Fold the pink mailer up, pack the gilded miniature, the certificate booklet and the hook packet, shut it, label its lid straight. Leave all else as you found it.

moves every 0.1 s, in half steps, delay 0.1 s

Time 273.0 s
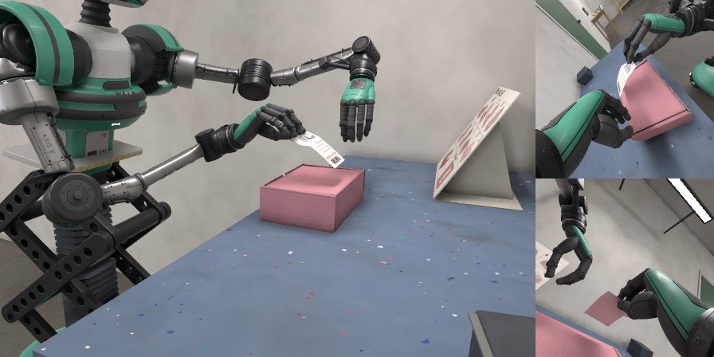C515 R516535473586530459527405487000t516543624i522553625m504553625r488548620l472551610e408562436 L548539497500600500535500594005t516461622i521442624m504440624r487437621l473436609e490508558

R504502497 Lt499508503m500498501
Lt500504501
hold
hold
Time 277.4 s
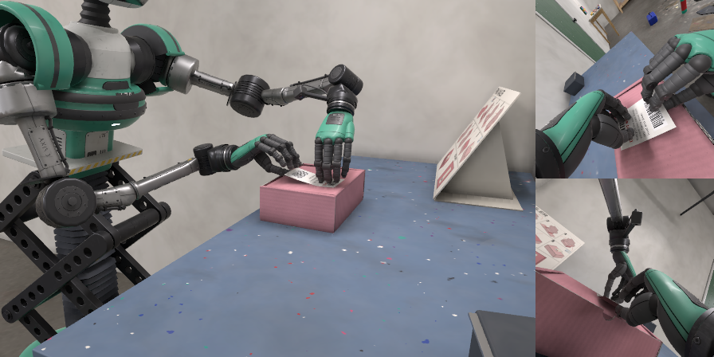C515 R513554474579547460542412479015t516531624i520561625m504561625r488559621l472561610e402565440 L531556466500600500534500594016t515469624i521438625m504437625r487437621l473436609e487519547

Rm500501500
Rt498496500 Lt499499500m500501500
R497500501501500503500
R497498501
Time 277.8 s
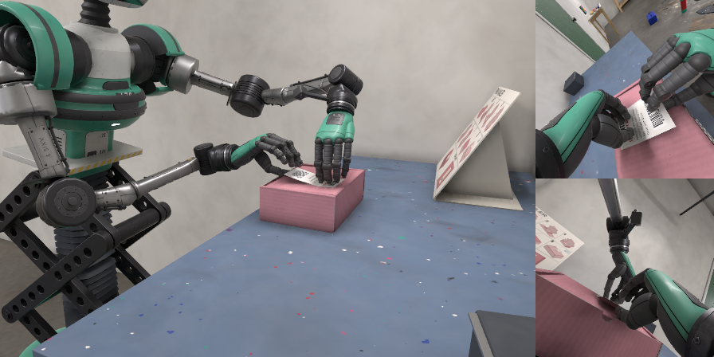C515 R513553474579547460541412479017t516530623i521562625m504562625r488562622l472564610e403565440 L531556466500600500534500594016t515468624i521438625m504437625r487437621l473436609e487519547

R497498501t498497501 Li500499501
R497496501501500503500t498498501e503496495
R495494502t498499501e502498496
R489494506t498501500
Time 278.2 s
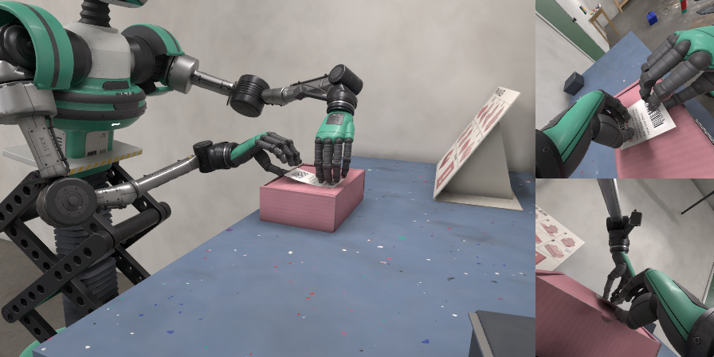C515 R513553474578548460543412478020t515527624i521562625m504562625r488562622l472564610e403564440 L531556466500600500534500594015t515469624i521438625m504438625r487437621l473436609e487519547

R480498510t499502500
R477498511t501503500
R470498512t501503500
R461496517501500503500 Li500498500
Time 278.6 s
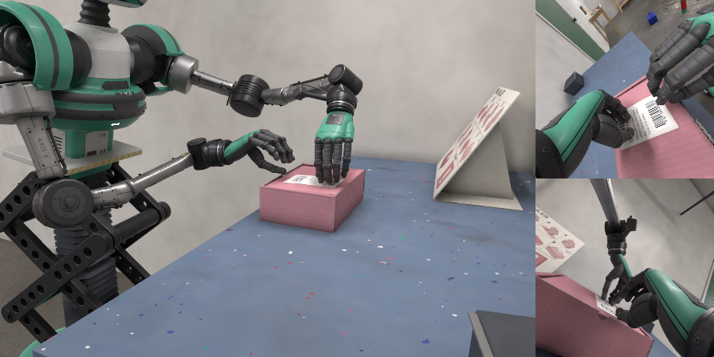C515 R509552476578548461543412478018t514529624i521562625m504562625r488562622l472564610e401565440 L531556466500600500534500594015t515468624i521438626m504438625r487437621l473436609e487519547

R454492523502500505500 L500512500t498500500
R449490525502500505500 L500508500
R446486526504500506500 L500502500
R446482526506500511500e478506514 L499494502
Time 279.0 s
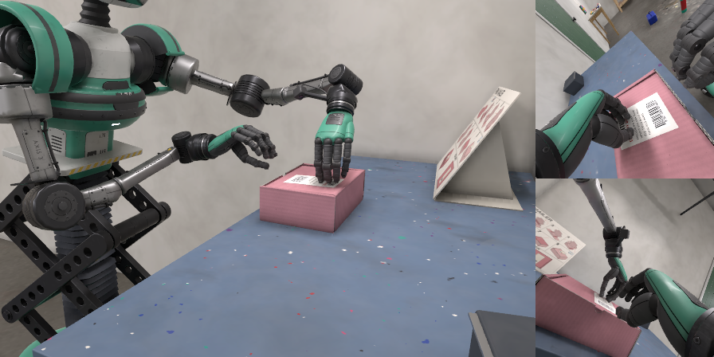C515 R498550482577551462546414477016t514531624i521562625m504562625r488562622l472564610e395567442 L531556466500600500534500594016t515468624i521437625m504438625r487437621l473436609e487519547

R452482522506500511500 L493488506t499500500
R460486519505500509500 L482484509i500501500
R474490512504500506500 L472492513t501500500
R488494507 L466502515
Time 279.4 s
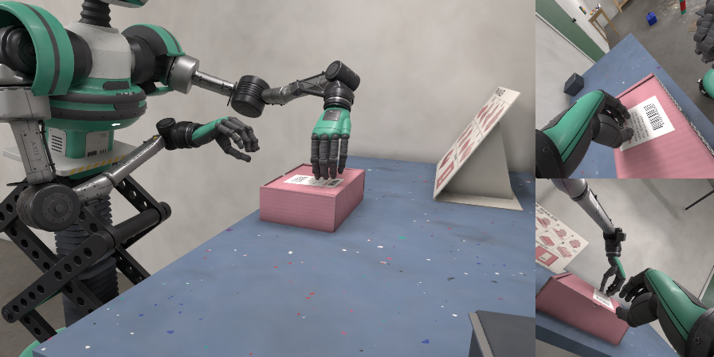C515 R488547486573558464552419473016t514531624i521562625m504562625r488562622l472564610e391568445 L528554467500600500535500594016t514468624i521437626m504438625r487437621l473436609e487520550

L472514513
L482520509
L491518505
hold
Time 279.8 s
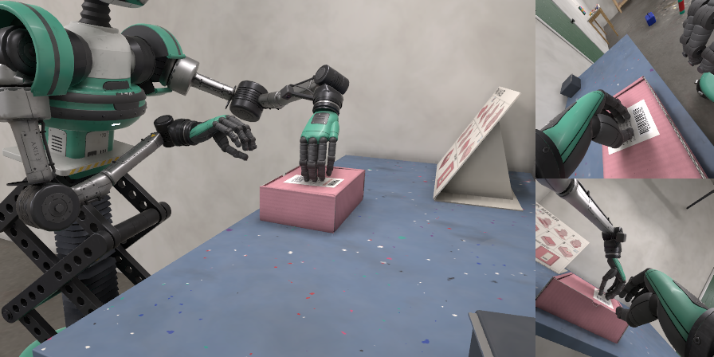C515 R487546486572559464552419473016t514531624i521562625m504562625r488562622l472564610e390568446 L523556470501600500534500594015t514468624i521438625m504438625r487437621l473436609e486523556

L496504500
L495496502t502501500
L489488506t503501500
L477482511
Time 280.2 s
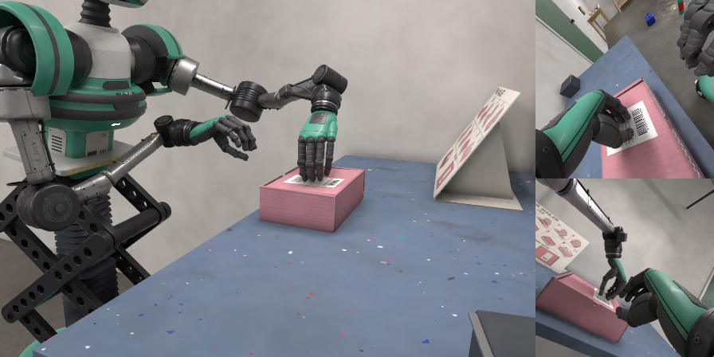C515 R488547486572559464552419473016t514531624i521562625m504562625r488562622l472564610e390568446 L522556470500600500534499594016t515469624i521438625m504438625r487437621l473436609e486524556

L469490514t501500500
L469506514t499500500
L477516511e493508523
L487520505e495504515
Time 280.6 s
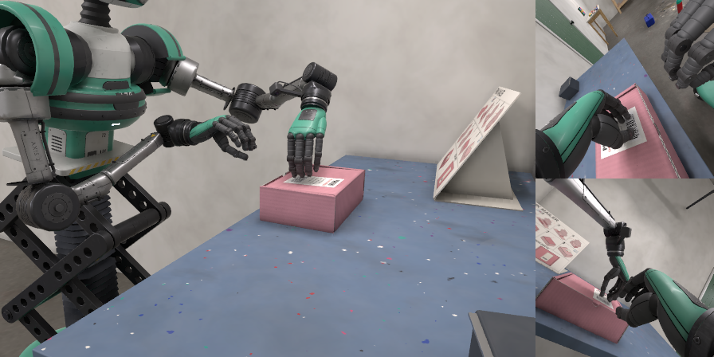C515 R487546486572559464552419473016t514531624i521562625m504562625r488562622l472564610e390568446 L516555473501600500535499594016t515469624i521438625m504438625r487437621l473436609e485525561

L495512502
R498500499 L497504501t500499500
L499494502
L499478502t502499500
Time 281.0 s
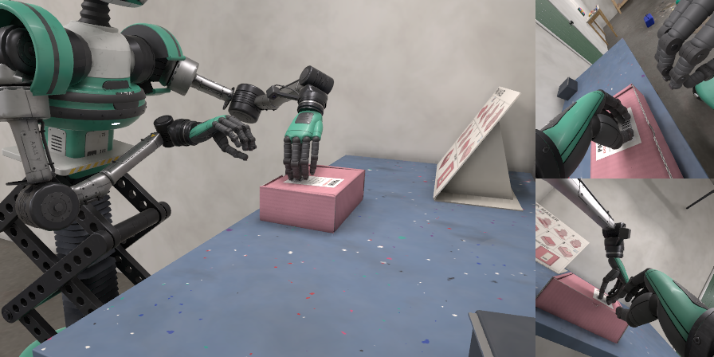C515 R487546486572559464552419473016t514531624i521562625m504562625r488562622l472564610e390568446 L515556473500600500535500594016t514469624i521438625m504438625r487437621l473436609e484526563

L501460507
L501452521
L507454541
L516458560
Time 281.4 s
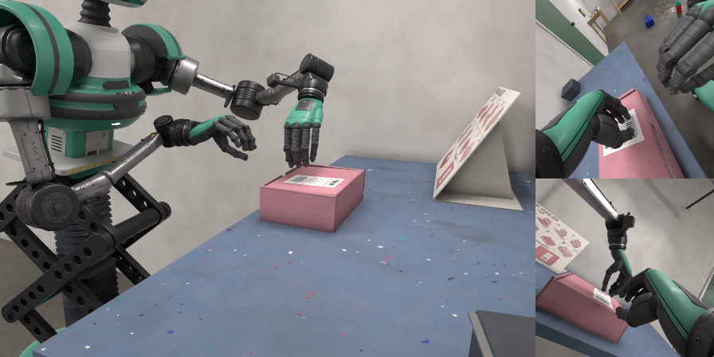C515 R487546486572559464552419473016t514531624i521562625m504562625r488562622l472564610e390568446 L515550475500600500534499594016t515469624i521438625m504438625r487437621l473436609e485523565

L523466575
L524468580
L524470582
L521472578
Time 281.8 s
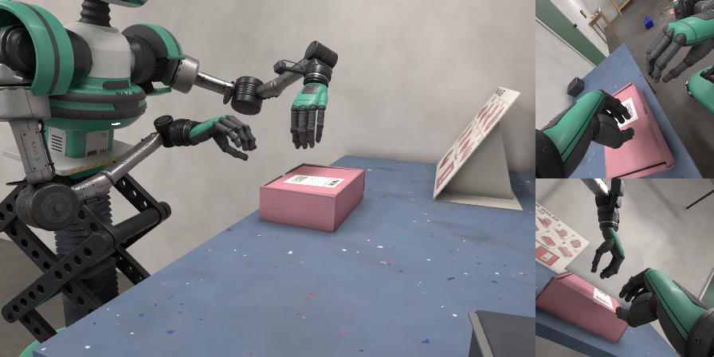C515 R487546486572559464552419473016t514531624i521562625m504562625r488562622l472564610e390568446 L520541492501600500534500594016t515468624i521438625m504438625r487437621l473436609e484521574

L518476566
L514482546
L508490526
hold
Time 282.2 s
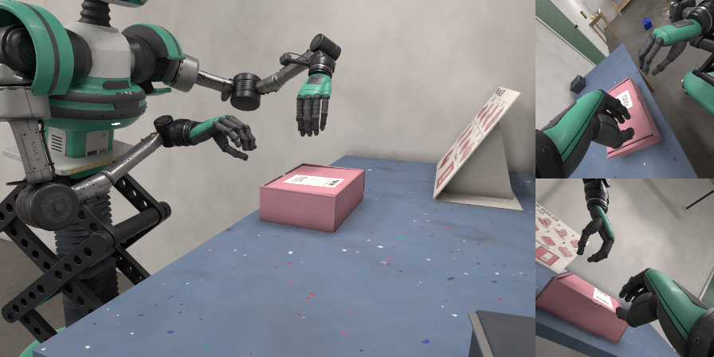C515 R487546486572559464552419473016t514531624i521562625m504562625r488562622l472564610e390568446 L524537505500600500535500594016t515469624i521438625m504438625r487437621l473436609e482518581

hold
L500500500
hold
R500500500499500502500t501494500i500506500m500506500r500507500l500507500 L499500502500498500500t500506500i500494500m500494500r500494500l500494500
R500498500500498504500t501488500i500512500m500512500r500511500l500512500 L499498506500496500500t500512500i500489500m500488500r500489500l500490500
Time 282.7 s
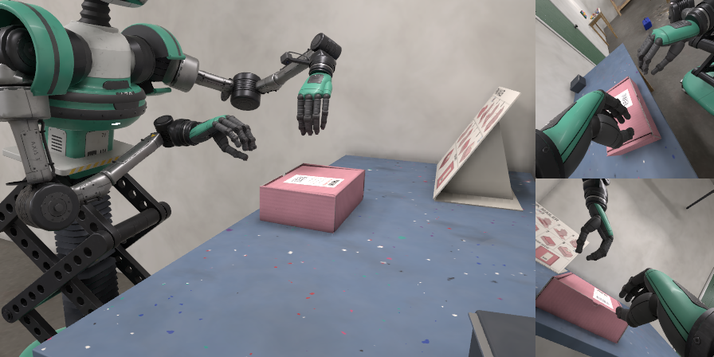C515 R487546486572559464553419473016t514531624i521562625m504562625r488562622l472565610e390568446 L524536505500600500534500594016t515469624i521438625m504438625r487437621l473435609e482518582

R500496500501496507500t500483500i500517500m500516500r500513500l499516500 L498494514500492500500t500516500i500484500m500484500r500488500l500484500
R500496500502492510500t500483500i500517500m500517500r500516500l500514500 L494492522498486499500t500518500i500483500m500483500r500487500l500483500e487494532
R501494498502490514500r500513500 L494490526498482499500m500488500r500488500e483492541
R501494498501488516500l501506499 L493490530497482501500r500491500
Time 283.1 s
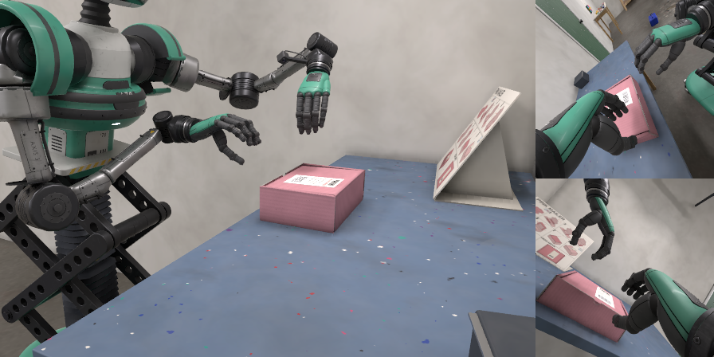C515 R487546486570564468558423475053t515513625i521581625m504581625r488579622l472582610e390568446 L523535509501600500527500596052t515486624i521419626m504420625r487422622l473417610e481517586

R500494500502488514500 L493488530497482501500
R500494500502490514500 L495488531498480499500
R501494498503490517500 L494488532500480500500
R501492498503488517500 L494488532497480501500
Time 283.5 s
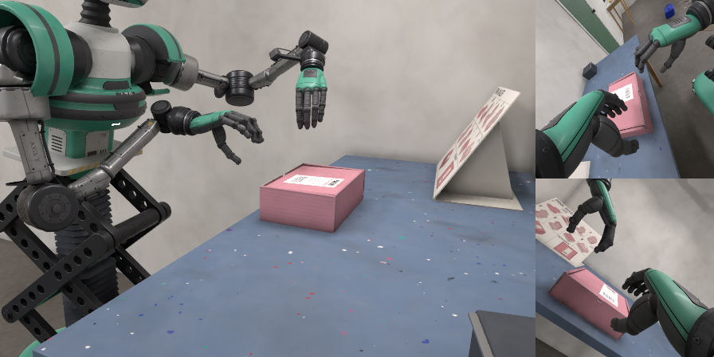C515 R487545486564572474569431479060t515509624i521584625m504584625r488585622l473586609e390568446 L522533515501600499513501599060t515491624i521416625m504416625r487415621l473414610e476516594

R501492498501488516500 L495488531497482501500
R501492498501488516500 L495488531498482499500
R501494498504490515500 L495490531498480499500
R501496498504490515500 L493490530498482499500
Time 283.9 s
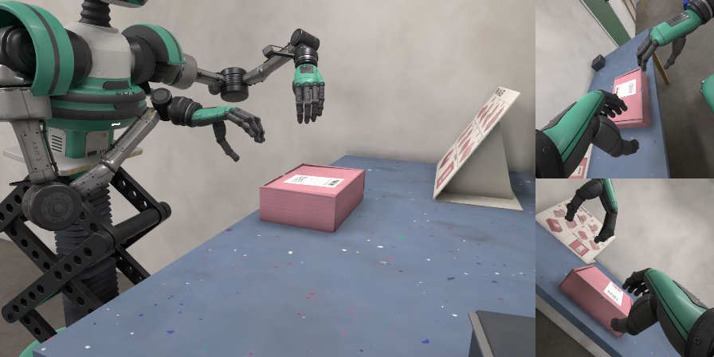C515 R488544486557580481579440484060t515509624i521584625m504584625r488585622l473586609e392568447 L521530522502600497499503600060t515491624i521416625m504416625r487415621l473414610e471514602

R501496498501492512500 L495492524499486502500
R500496500501494507500 L497494516499490502500
R500498500502498505500 L498496508500494500500
hold
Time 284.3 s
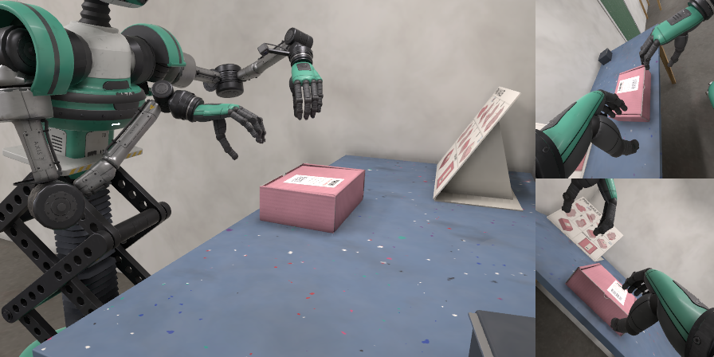C515 R487544486552584485584447488060t515509624i521584625m504584625r488585622l473586609e393568448 L520529526501600496489504599060t515491624i521416625m504416625r487415621l473414610e466511608

R501498498500500500500
hold
R500500500
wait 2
R498500499
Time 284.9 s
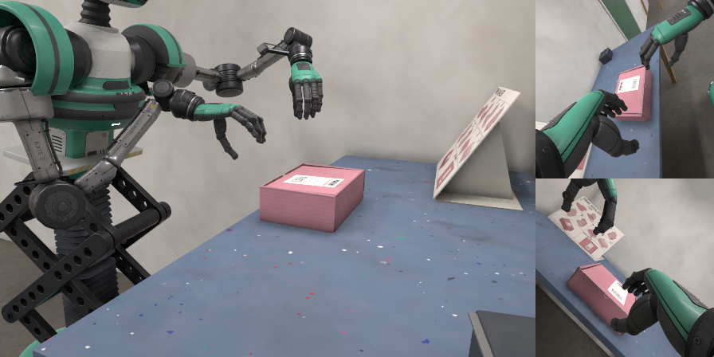C515 R488544486551585485584447488060t515509624i521584625m504584625r488585622l473586609e394568449 L520529526502600497489504599060t515491624i521416625m504416625r487415621l473414610e466510609

hold
hold
R500500500
hold
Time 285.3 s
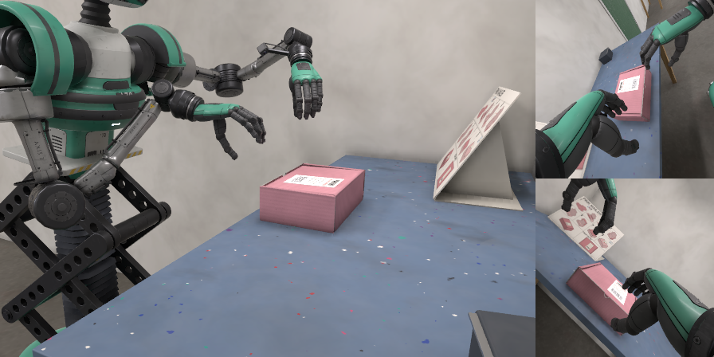C515 R487544486551585485584447488060t515509624i521584625m504584625r488585622l473586609e393568448 L520529526502600497489504599060t515491624i521416625m504416625r487415621l473414610e466510609

hold
hold
hold
hold
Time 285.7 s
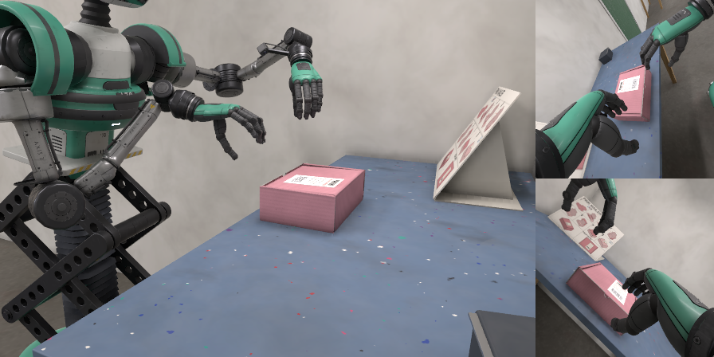C515 R487544486551585485584447488060t515509624i521584625m504584625r488585622l473586609e393568449 L520529526502600497489504599060t515491624i521416625m504416625r487415621l473414610e466510609

hold
hold
hold
hold
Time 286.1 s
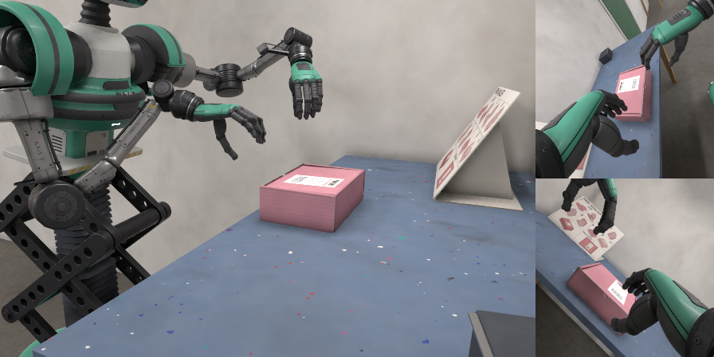C515 R487544486551585485584447488060t515509624i521584625m504584625r488585622l473586609e393568449 L520529526502600497489504599060t515491624i521416625m504416625r487415621l473414610e466510609

done
